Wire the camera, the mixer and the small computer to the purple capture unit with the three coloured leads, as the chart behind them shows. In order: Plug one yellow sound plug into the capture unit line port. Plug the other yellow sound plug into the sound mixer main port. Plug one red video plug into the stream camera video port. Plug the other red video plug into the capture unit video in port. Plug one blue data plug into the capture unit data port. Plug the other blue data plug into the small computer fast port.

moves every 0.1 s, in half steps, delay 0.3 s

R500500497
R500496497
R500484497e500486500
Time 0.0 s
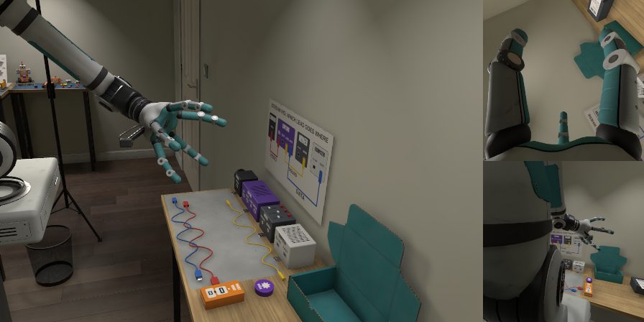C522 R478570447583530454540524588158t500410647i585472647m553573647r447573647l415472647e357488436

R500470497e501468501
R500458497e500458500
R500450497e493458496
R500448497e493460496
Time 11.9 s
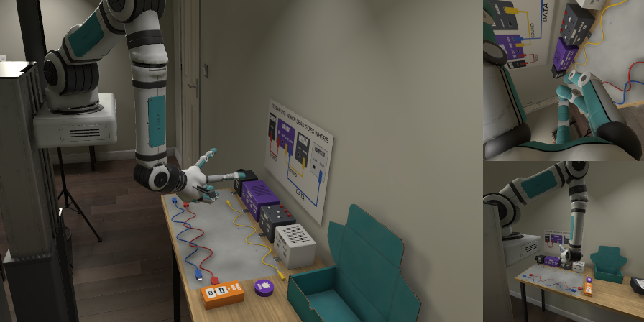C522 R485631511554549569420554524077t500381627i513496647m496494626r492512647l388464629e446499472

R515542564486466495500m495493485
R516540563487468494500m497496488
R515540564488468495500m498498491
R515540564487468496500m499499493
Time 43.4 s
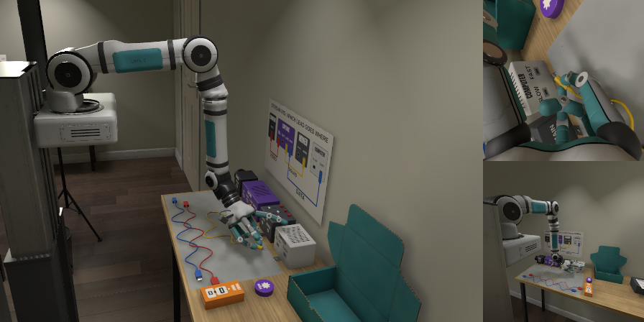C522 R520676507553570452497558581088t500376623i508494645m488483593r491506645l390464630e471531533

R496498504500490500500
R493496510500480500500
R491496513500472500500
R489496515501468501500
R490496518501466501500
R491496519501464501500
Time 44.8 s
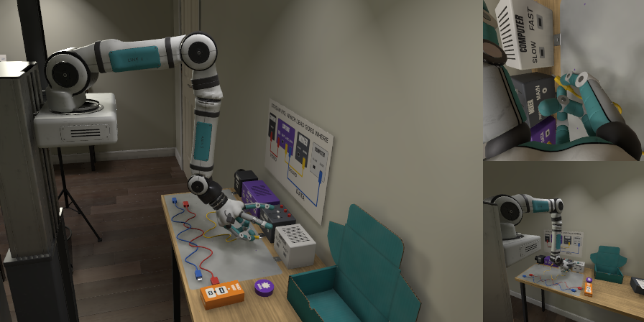C522 R516675519570571496445557561088t500376623i508493645m488483593r491506645l390464630e471528522

R499498516501470501500
R505500515501474501500
R511504512501482501500
R513504509
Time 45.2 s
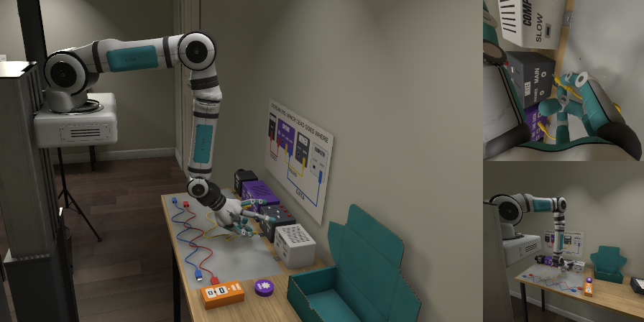C522 R515674524568572513431556546088t500376623i508493645m488483593r491506645l390464630e472527515

R510502507501498499500
R507502504
R504502501
R503500500
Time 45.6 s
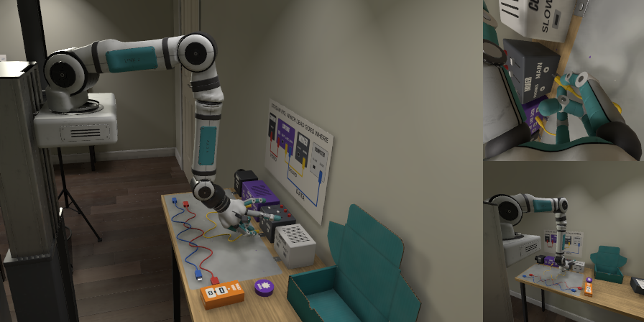C522 R518675526566572519427556540088t500376623i508493645m488483593r491506645l390464630e472528514

hold
hold
hold
hold
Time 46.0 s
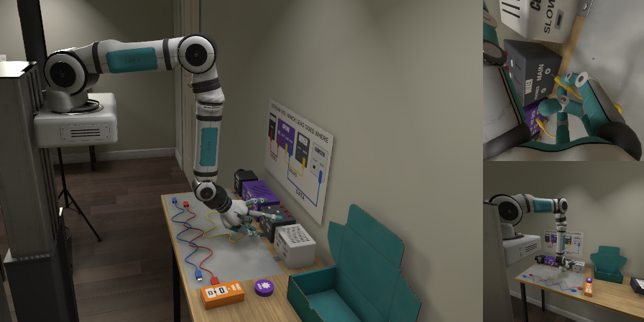C522 R519676527567572520428556540088t500376623i508493645m488483593r491506645l390464630e472529514

hold
R504498504499500501500
R512500508
R515498508
R510498504
R504498501
R500500500
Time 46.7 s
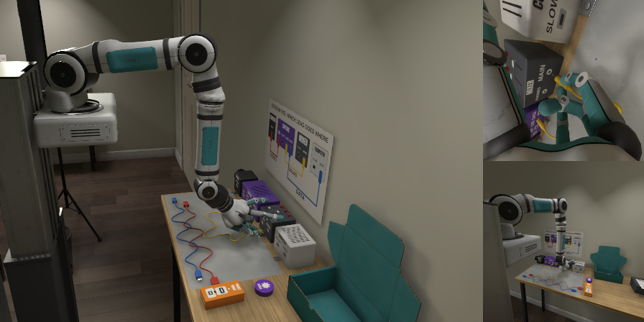C522 R521676528566573519427556540088t500376623i508493645m488483593r491506645l390464630e472529516

R500498497
R501496496
R503496497
R501498501
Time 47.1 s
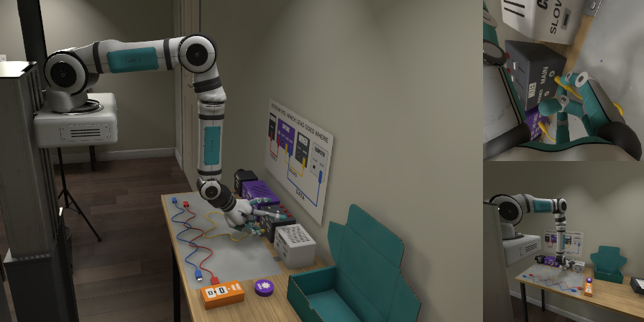C522 R522676528566573519427556540088t500376623i508493645m488483593r491506645l390464630e472529516

R503498503
hold
hold
hold
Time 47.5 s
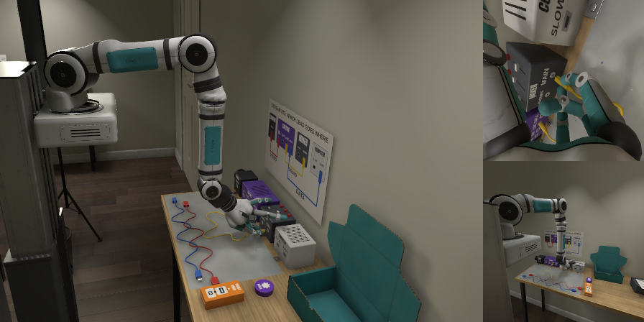C522 R523676528566573519427556540087t500376623i507495644m488483593r493505644l390464630e472529516

hold
hold
hold
R500498500
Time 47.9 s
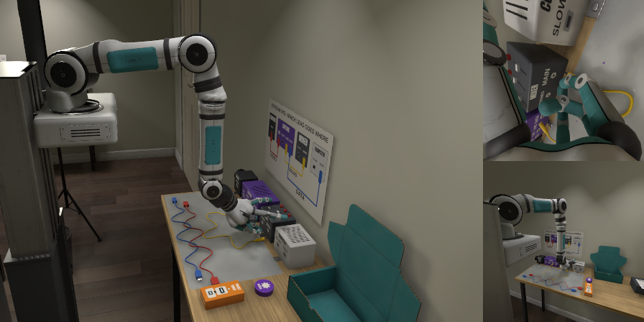C522 R523676528566573519427556540085t500376623i504497642m488483593r495503643l390464630e472529516

R503498500
R504498501
R503496500
R503494500
R503498500
hold
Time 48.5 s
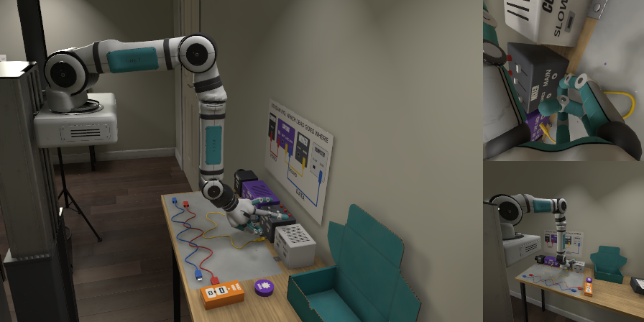C522 R524676529566573519427556540085t500376623i504497642m488483593r495503643l390464630e472529516

R500498500
R503494500
hold
R500498500
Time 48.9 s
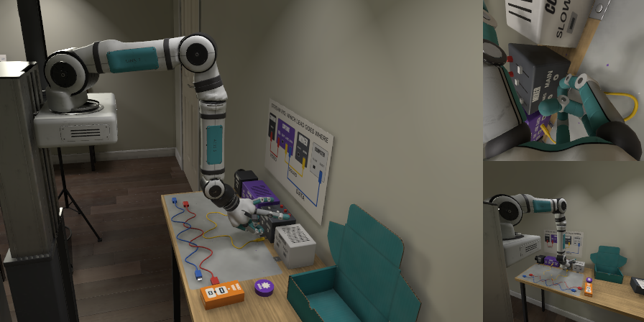C522 R525675529566573519427556540085t500376623i504497642m488483593r495503643l390464630e472529516

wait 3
Rt500500501i509499505r496508504
Ri509499504
hold
hold
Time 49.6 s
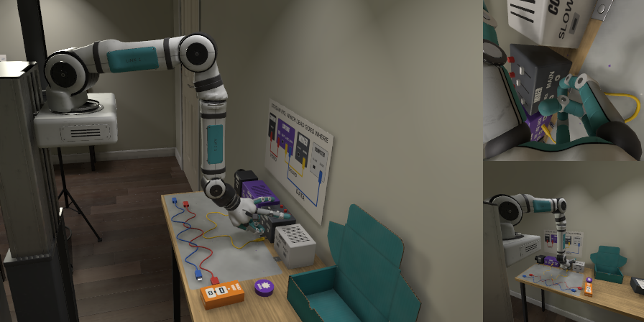C522 R526675529566573519427556540085t500375623i504497642m488483593r495504643l390464630e472528517

hold
hold
hold
hold
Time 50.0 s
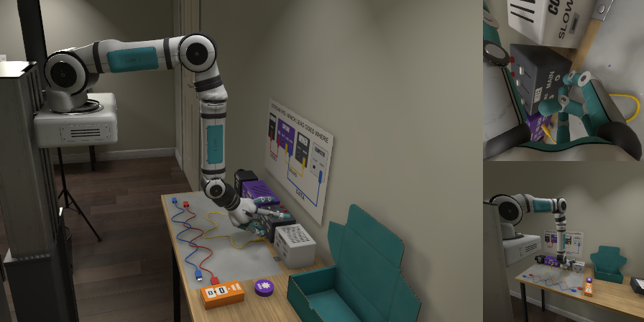C522 R526675529566573519427556540090t500376624i513496646m488483593r491511646l390464630e472528517

hold
R483496492501500499500
R465496485501498496500
R448494477503498494500
R438494473504498493500
R441494476502498491500
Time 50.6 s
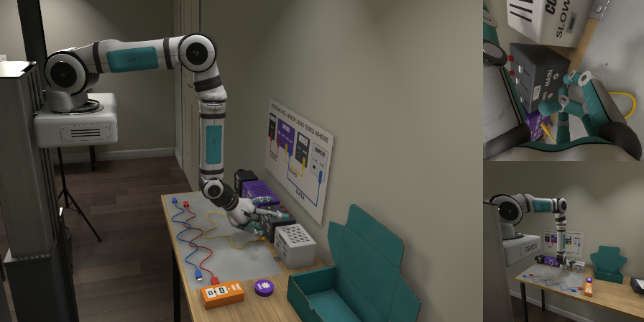C522 R522675528567572520428557540090t500376624i513496646m488483593r491511646l390464630e472528515

R451494480501498493500
R464496486501498496500
R474496490503500497500
R483496492
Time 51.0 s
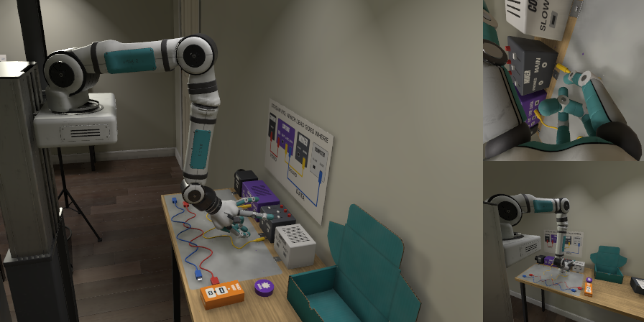C522 R510673523570568522430560540090t500376624i513496646m488483593r491511646l390464630e472529509

R488498495501500499500
R491498498
R493498496
hold
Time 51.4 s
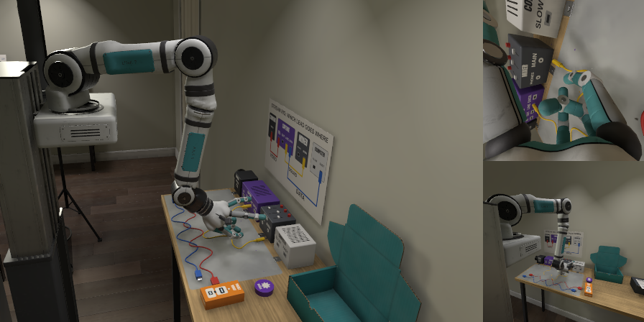C522 R506673521571566523431560540090t500376624i513496646m488483593r491511646l390464630e472530506

hold
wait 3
R514504505499496499500
R533510511500492497500
R549516517501490499500
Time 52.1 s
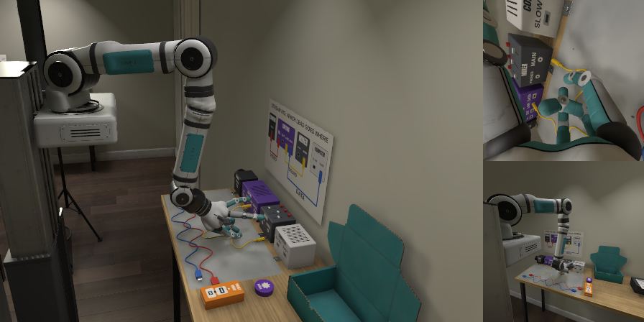C522 R505673521571566523431560540090t500376624i513496646m488483593r491511646l390464630e471530505

R559518518500488500500
R558516517500490500500
R546516515500492500500
R529518510500494500500
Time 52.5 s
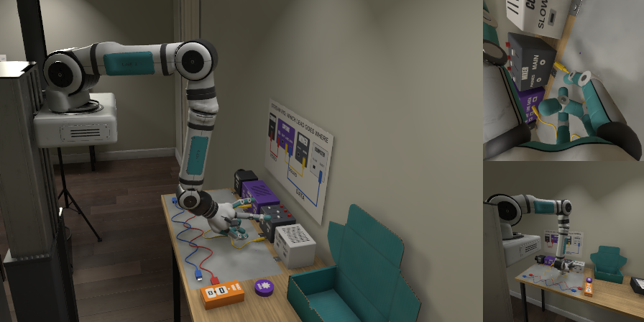C522 R514676524571565527430561536090t500376624i513496646m488483593r491511646l390464630e472534507

R513516504
R503516500500498500500
R500516500
hold
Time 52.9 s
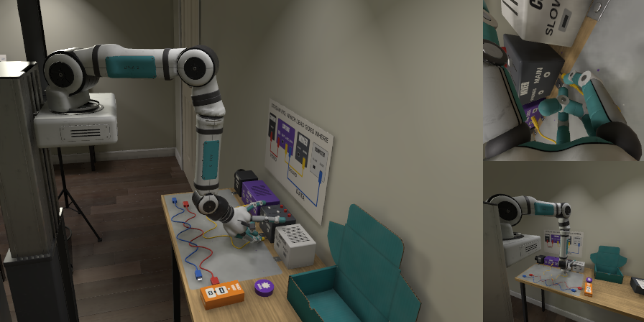C522 R523680527569566531428561532090t500376624i513496646m488483593r491511646l390464630e473538508

R497502500
Ri502501501r501502501l497499498
Ri503502502r502503502l495499497
Ri492505498r508494498
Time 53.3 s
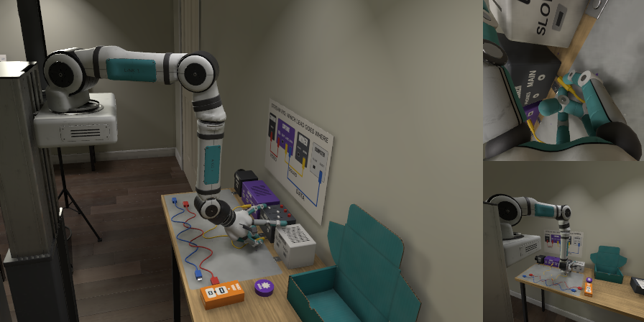C522 R523683527569565531427561531090t500376624i512495646m488483593r491510646l390464630e473540508

Ri485507490r511488490l501501501
Rl500500499
Ri488507490r510491491l500500499
Ri490507492r510493492l501500501
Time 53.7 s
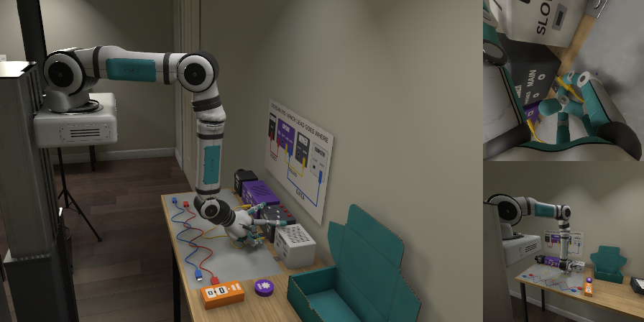C522 R523683527569566531427561531088t500376624i510495646m488483593r492508647l386463628e473540508

hold
hold
hold
hold
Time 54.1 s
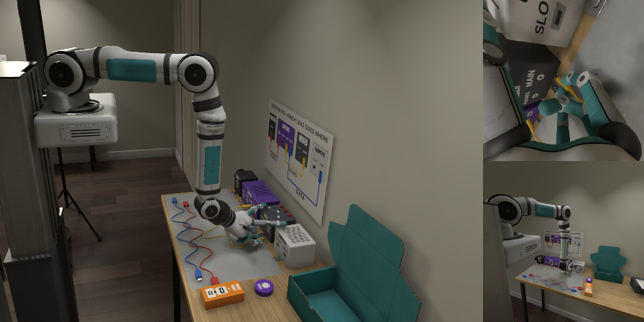C522 R523683527569566531427561531088t500376624i509495645m488483593r492508645l387463629e473540508

hold
R488490495
R480480493
R480472493
R484468494
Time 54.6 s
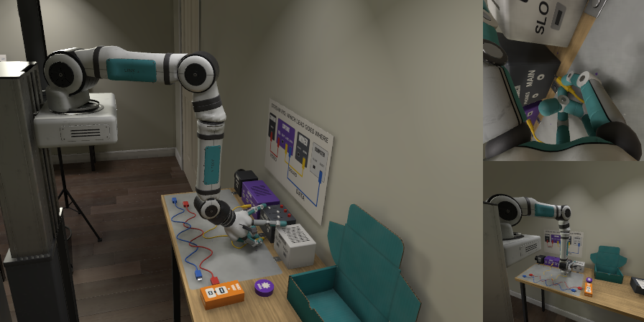C522 R522682526569566531427561531088t500376624i509495645m488483593r492508645l388464630e473540507

R490472496
R493480499
hold
hold
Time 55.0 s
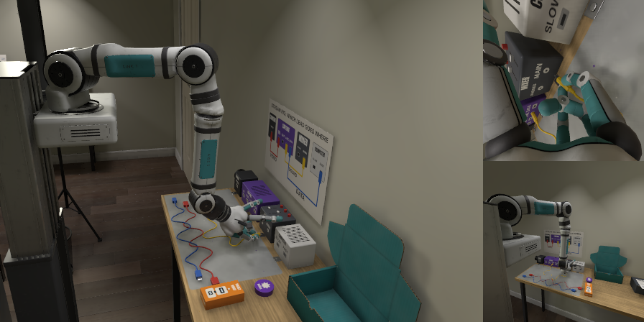C522 R519676525569566531427561531088t500376624i509495645m488483593r492508645l388464630e472534506

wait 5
Ri485507490r511488490
hold
hold
Ri487508491
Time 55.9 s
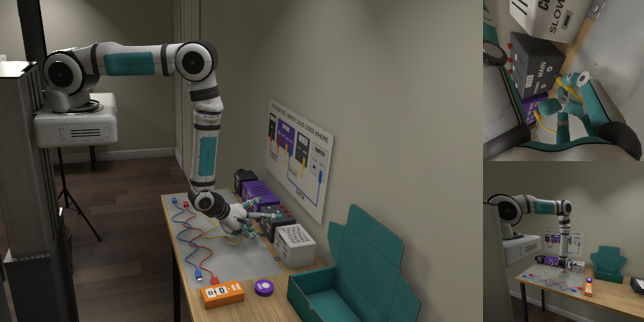C522 R519676525569566531427561531088t500376624i509495645m488483593r492508645l388464630e472533506

hold
hold
hold
hold
hold
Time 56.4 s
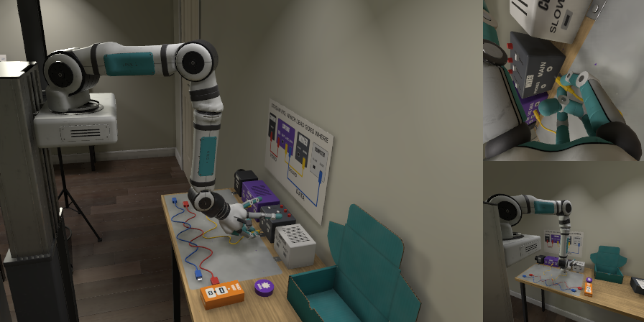C522 R519676525569566531427561531088t500376624i508494644m488483593r491507645l388464630e472533506

R503498506499508501500
R508498512499516504500
R509500514497518506500
R509500511497516506500
R509498508497510503500
R509498505
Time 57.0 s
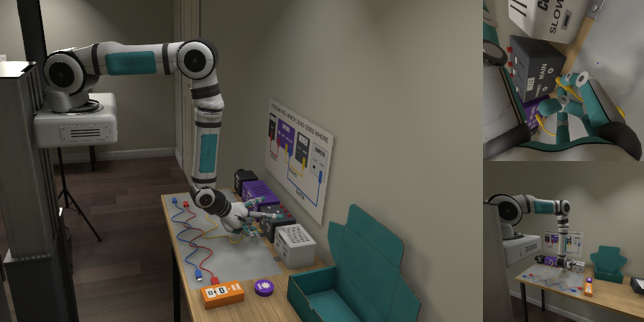C522 R521676527569568524429559538088t500376624i508494644m488483593r491507645l388464630e472532512

R506500503
R501500501
R501498499
R501496496
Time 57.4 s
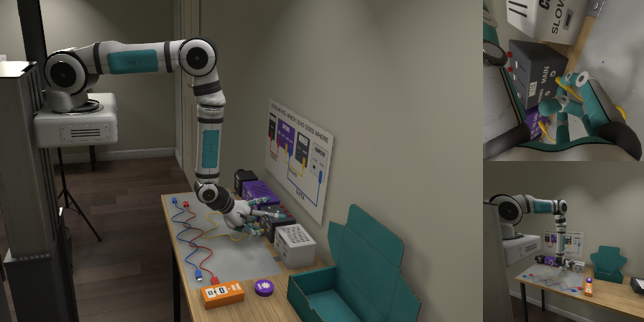C522 R523676528569569520430559540088t500376624i508494644m488483593r491507645l388464630e472531515

R503496497
R501498501
R501498501
R501498501
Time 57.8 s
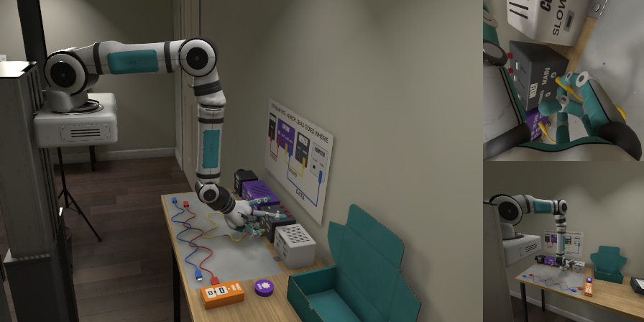C522 R523676528569569520430559540088t500376624i508494644m488483593r491507645l388464630e472531515

hold
hold
hold
R501496499
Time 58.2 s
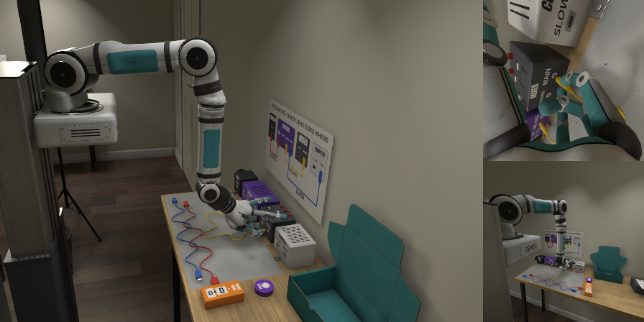C522 R524676529569569520430559540088t500376624i508494644m488483593r491507645l388464630e472531516

hold
R504496498
R506496500
R507494501
R507494501
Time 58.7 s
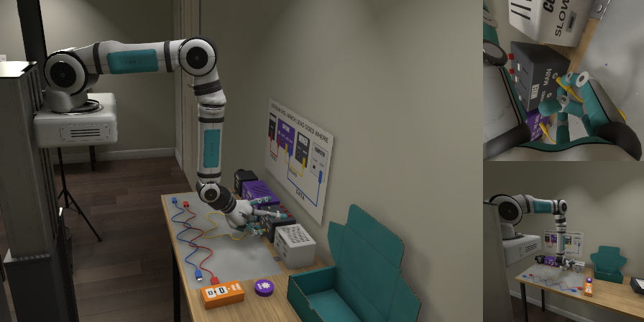C522 R524676528569569520430559540088t500376624i508494644m488483593r492507645l388464630e472531515

R507496501
R507500501
R507498501
R504494501
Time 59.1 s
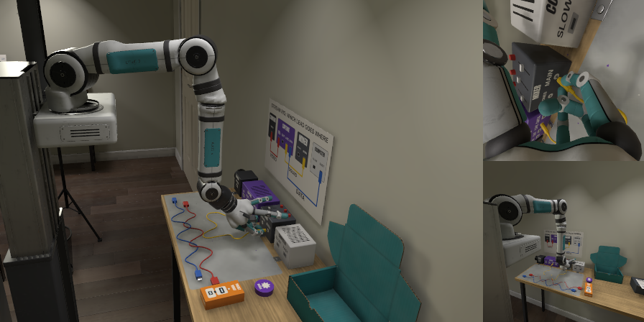C522 R524675529569569520429559540088t500376624i509495644m488483593r492508645l388464630e472530516

R506494503
hold
R506496500
hold
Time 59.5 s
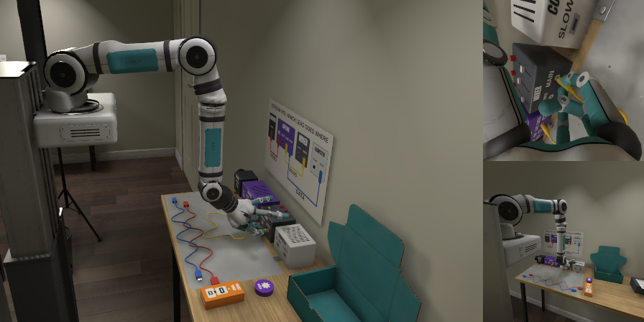C522 R525675529569569520429559540088t500376624i509495645m488483593r493508645l388464630e472530516

hold
Ri503500499r499502499
Ri508498500r495506500
Ri508497500r495506500
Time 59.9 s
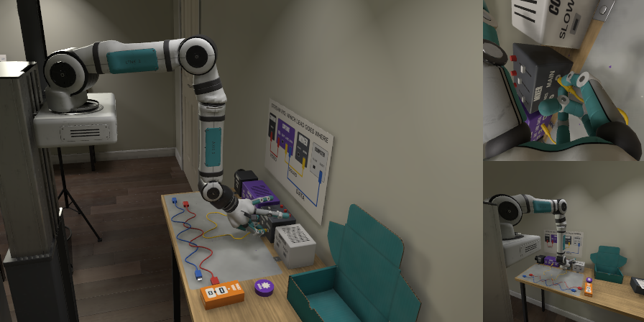C522 R525675529569569520429558540088t500376624i509495645m488483593r493508645l388464630e472530516

Ri508497500r495506500
Ri505499501r498504501
Ri502500502r500501502
Ri500501503r501500502
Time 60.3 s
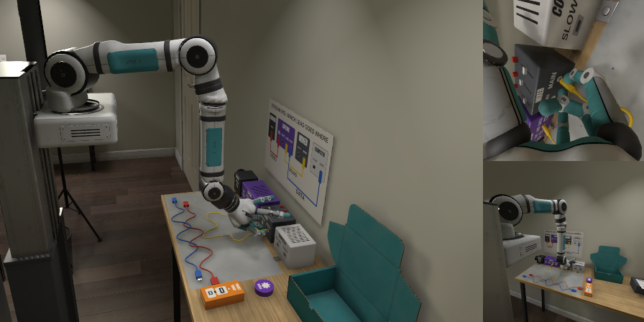C522 R526675529569569520430559540093t500376624i516493644m488483593r488514645l388464630e472530516

hold
hold
Ri499501500
hold
